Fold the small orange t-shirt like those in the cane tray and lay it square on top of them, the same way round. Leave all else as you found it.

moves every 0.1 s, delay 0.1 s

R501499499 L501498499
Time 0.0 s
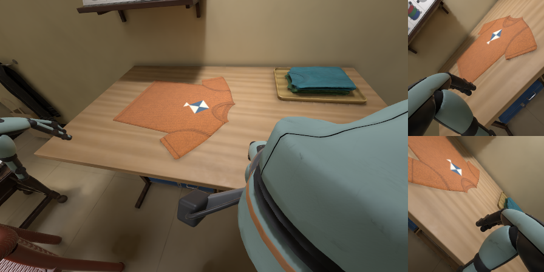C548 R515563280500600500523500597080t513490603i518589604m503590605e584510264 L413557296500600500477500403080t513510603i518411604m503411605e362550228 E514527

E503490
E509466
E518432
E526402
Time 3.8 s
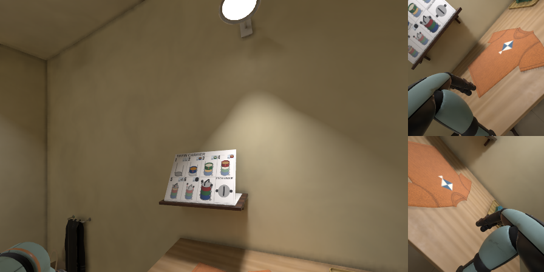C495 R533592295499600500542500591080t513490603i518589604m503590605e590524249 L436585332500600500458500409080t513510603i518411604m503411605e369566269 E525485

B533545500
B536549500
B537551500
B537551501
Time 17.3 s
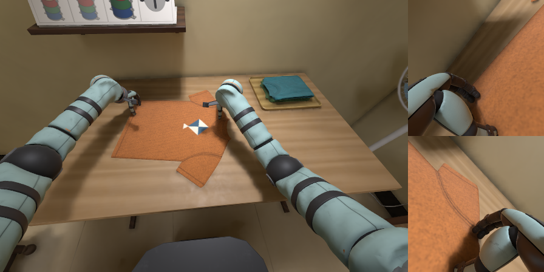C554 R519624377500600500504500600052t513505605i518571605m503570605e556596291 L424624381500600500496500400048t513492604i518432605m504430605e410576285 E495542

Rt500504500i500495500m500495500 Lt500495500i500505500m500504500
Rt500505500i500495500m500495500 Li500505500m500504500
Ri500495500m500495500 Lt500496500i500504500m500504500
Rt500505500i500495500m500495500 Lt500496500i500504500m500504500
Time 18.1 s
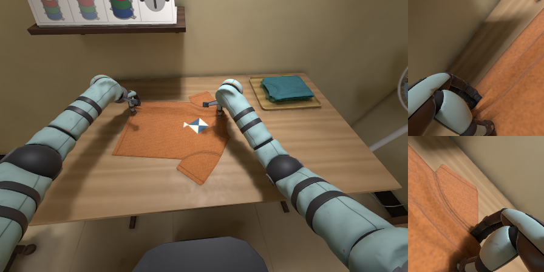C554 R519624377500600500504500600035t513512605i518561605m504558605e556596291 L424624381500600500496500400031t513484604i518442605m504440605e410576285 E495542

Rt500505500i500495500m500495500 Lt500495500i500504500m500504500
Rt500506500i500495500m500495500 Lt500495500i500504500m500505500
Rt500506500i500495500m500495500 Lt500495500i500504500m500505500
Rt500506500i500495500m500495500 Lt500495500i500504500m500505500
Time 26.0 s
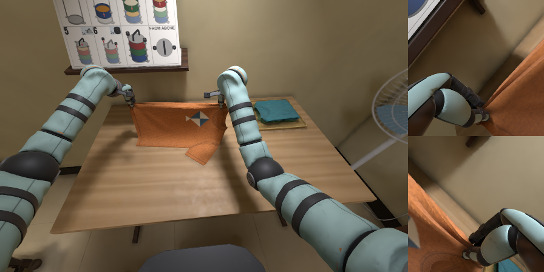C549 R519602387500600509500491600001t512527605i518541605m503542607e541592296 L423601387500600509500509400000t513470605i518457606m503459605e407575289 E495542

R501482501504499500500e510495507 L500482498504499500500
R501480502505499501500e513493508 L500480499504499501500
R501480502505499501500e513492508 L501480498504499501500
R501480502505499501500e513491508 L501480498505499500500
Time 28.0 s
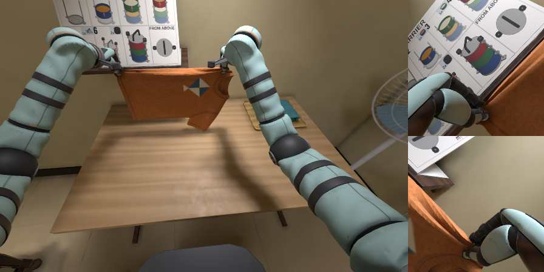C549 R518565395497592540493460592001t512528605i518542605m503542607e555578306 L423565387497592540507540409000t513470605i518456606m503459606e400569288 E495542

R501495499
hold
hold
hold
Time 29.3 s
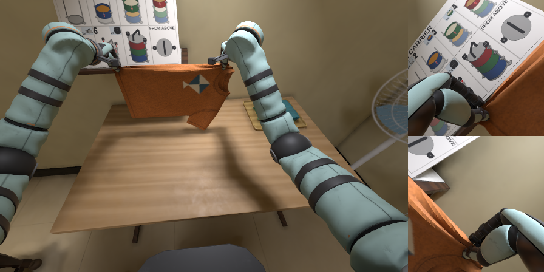C549 R518563395497591542493458590001t512528605i518542605m503542607e555577307 L423562387496591542507542410000t513470605i518456606m503459606e400568288 E495542

R501510493 L501509493
R501510493 L501510493
R502511492 L501510492
R502511491 L501511491
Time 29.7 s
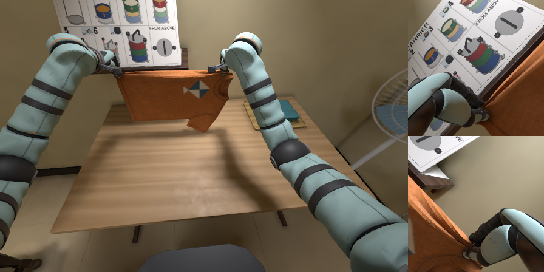C549 R519568393497591542492458590001t512528605i518542605m503542607e556582305 L423567384496591542507542410000t513470605i518456606m503459606e399571285 E495542

R501512490 L502511490
R501512489 L502513488
R502513487 L502513487
R502514485 L502513485
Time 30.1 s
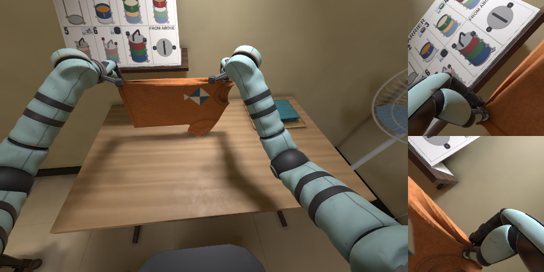C549 R519574389497591542493458590001t512528605i518542605m503542607e557587302 L423573380496591542507542410000t513470605i518456606m503459606e397576282 E495542

R502514483e507515490 L502514483
R502515482 L502515482
R503515481 L502515481
R502515480 L502515480
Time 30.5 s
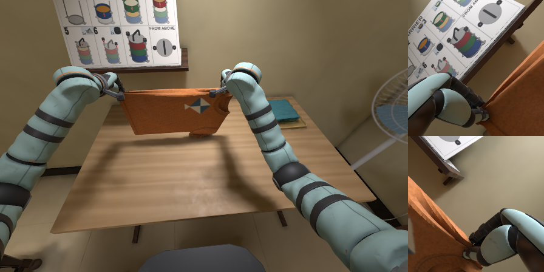C549 R520581382497591542493458590001t512528605i518542605m503542607e560595297 L424580373496591542507542410000t513470605i518456606m503459606e394582276 E495542

R502516479 L502516479
R503516479 L502516479
R503516478 L503516478
R503516477 L503515477
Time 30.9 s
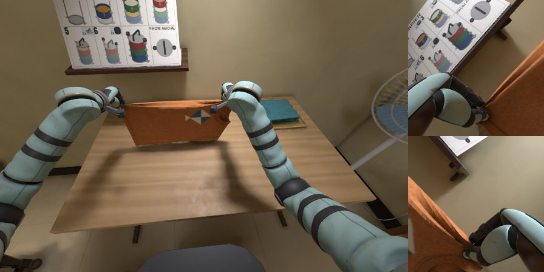C549 R520588373497591542493458590001t512528605i518542605m503542607e562603290 L425588364496591542507542410000t513470605i518456606m503459606e391588269 E495542

R503517477 L502516477
R502517477 L502516477
R502516477 L503516477
R503516477e509512482 L503516478e495508481
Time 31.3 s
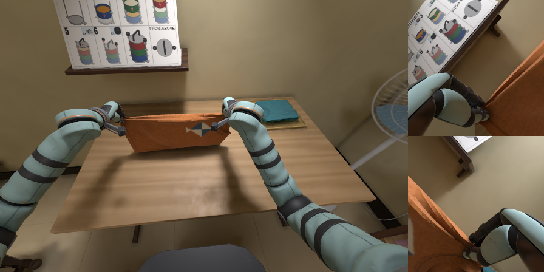C549 R521596363497591542493458590001t512528605i518542605m503542607e564611281 L425596355496591542507542410000t513470605i518456606m503459606e388593260 E495542

R503516478 L503516478
R503516478 L503515478
R503516479 L502515479
R502514481 L502513481
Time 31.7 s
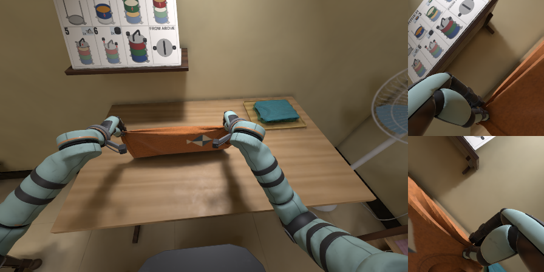C549 R522604354497591542493458590001t512528605i518542605m503542607e567617272 L426604345496591542507542410000t513470605i518456606m503459606e386598251 E495542

R502508488 L501508488
L501502495
hold
hold
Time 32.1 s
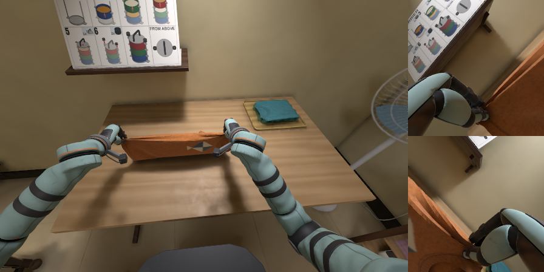C548 R522607350497591542493458590001t512528605i518542605m503542607e569619267 L427607341496591542507542410000t513470605i518456606m503459606e386600246 E495542

hold
hold
hold
hold
hold
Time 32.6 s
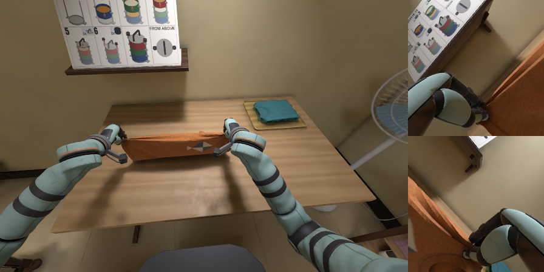C548 R522607350497591542493458590001t512528605i518542605m503542607e569619267 L427607341496591542507542410000t513470605i518456606m503459606e386600246 E495542

hold
hold
hold
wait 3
R501506491 L501505491i496530482
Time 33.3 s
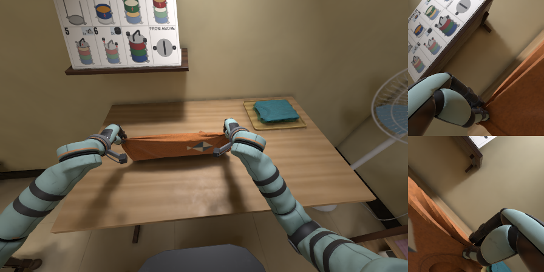C549 R522607350497591542493458590001t512528605i518542605m503542607e569619267 L427607341496591542507542409000t513470605i518456606m503459606e386600246 E495542

R502513482 L502512483
R503515478 L502515479
R502515478 L502516478
R502516479e512505480 L502517478
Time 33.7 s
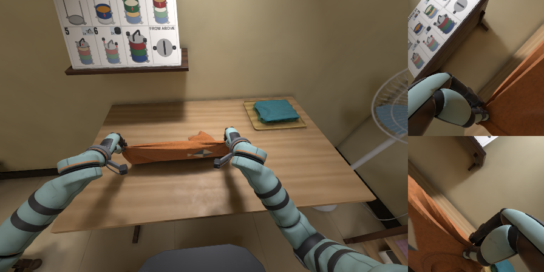C548 R523613343497591542493458590001t512528605i518542605m503542607e571622260 L427613335496591542507542410000t513470605i518456606m503459606e386602240 E495542

R503516479 L503516479
R503517479 L503516479
R502517479 L503516479e500502477
R502516479 L502516478e500501477
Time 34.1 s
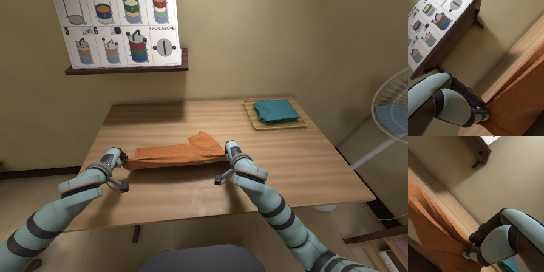C549 R523621334497591542493458590001t512528605i518542605m503542607e576624250 L428620326496591542507542410000t513470605i518456606m503459606e386605230 E495542

R502515478 L502516478e502502476
R503516479 L502516479e503503477
R503516480 L502515480e503502478
R502515480 L503515480e503501478
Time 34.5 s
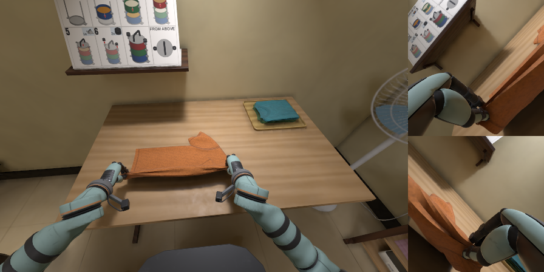C548 R524629325497591542493458590001t512528605i518542605m503542607e580624241 L429628317496591542507542410000t513470605i518456606m503459606e387606219 E495542

R502514481 L502514481
R502513481 L502513481
R502512482 L502512482
R502511483 L502511483
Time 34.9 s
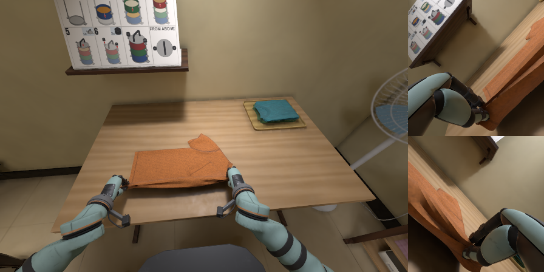C548 R525635317497591542493458590001t512528605i518542605m503542607e583624232 L429635309496591542507542410000t513470605i518456606m503459606e388606210 E495542

R502511484 L502510484
R502509485 L502509485
R502508486e508496490 L502508486
R502507487e507497491 L501507487
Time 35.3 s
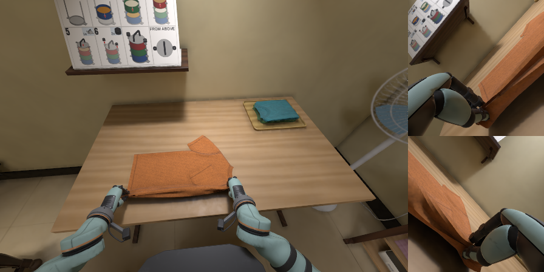C548 R525640311497591542493458590001t512528605i518542605m503542607e585622225 L430640302496591542507542410000t513470605i518456606m503459606e391606202 E495542

R502506488 L501506488
R501505489 L501505490
R501504491 L501504490
R501504491 L501504491
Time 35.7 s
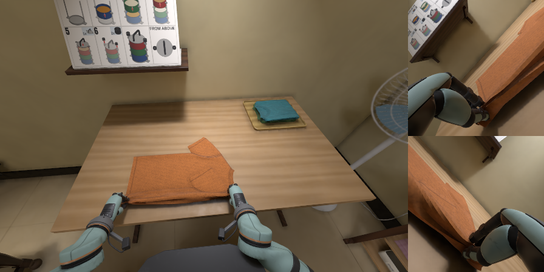C548 R526643306497591542493458590001t512528605i518542605m503542607e587621220 L430643297496591542507542410000t513470605i518456606m503459606e392605197 E495542

R501503492 L501503492e500497494
R501501495
hold
hold
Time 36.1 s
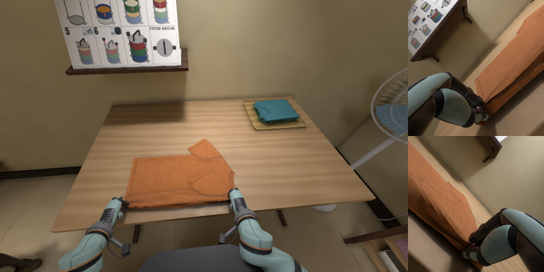C548 R526645303497591542493458590001t512528605i518542605m503542607e588620218 L431644295496591542507542410000t513470605i518456606m503459606e392604194 E495542

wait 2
R501499500
R500499501 L500499500
R500499501
hold
R501499500 L500499500
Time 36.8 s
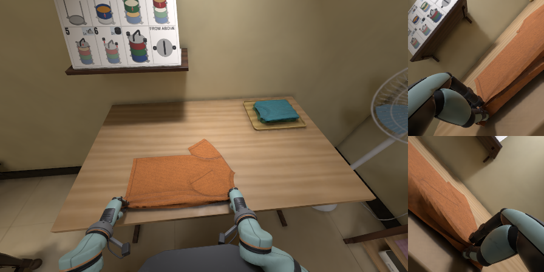C548 R526645303497591542493458590001t512528605i518542605m503542607e588620218 L431644295496591542507542410000t513470605i518456606m503459606e392604194 E495542

hold
Rt506542476i497474484 Lt506458474
Rt504531485i498484491m501491493 Lt503469484i498519490m501505495
R500498500t501507497i500505499m500509498 L501498500t500495497i499498499m500489500
Rt500488500i500519501m500518499 Lt499513499i500483500m500482500
Rt501484500i500522499m503521499 L500498500t499518500i500480499m501480500
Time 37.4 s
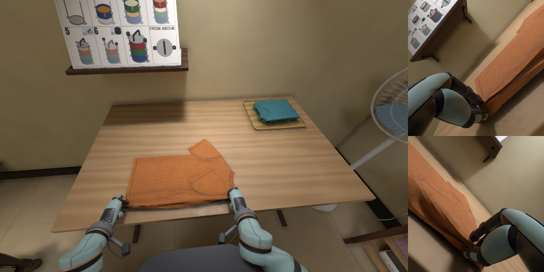C548 R526645303497591542493458590004t512529604i518546606m501547606e588620218 L431644295496591542507542410003t513469604i517453606m503452605e392604195 E495542

Rt500482500i499521499m502517499 Lt499521500i500480498m501484499
Rt500492499i500509499m502508499 Lt500510500i500491499m500492500
Rt500498500i500501500m500502500 Lt500503500i500499500m500498500
Lt500499500
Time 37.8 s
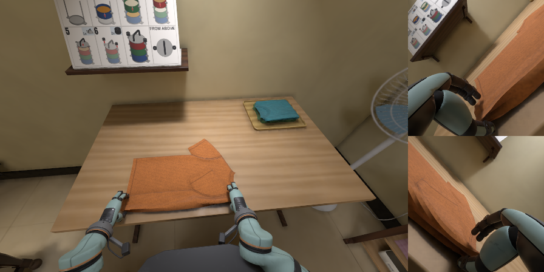C548 R526644303497591542493458590039t513514604i518566605m504565605e588620218 L430644295496591542507542410040t512487604i518434605m504435605e392604195 E495542

hold
R501498500 L501498500
L501497500t500499500
R500498500
hold
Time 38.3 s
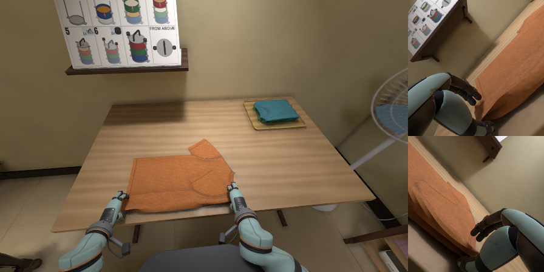C548 R526644303497591542493458590037t513514605i518564605m503564605e588620218 L431644295496591542507542410038t512486604i518436605m504436605e392604195 E495542

hold
R501498499 L500498499
hold
R500498500 L500498500
